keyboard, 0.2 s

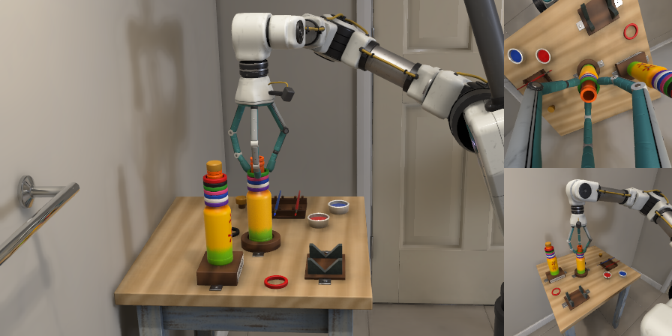R -7 459 1445, 0 100 0, -91 0 -42, 40, tips 0 -25 199, 24 14 199, -24 14 199. Camera 636, -1 30 95, 100 5 0

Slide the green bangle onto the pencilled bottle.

> x15
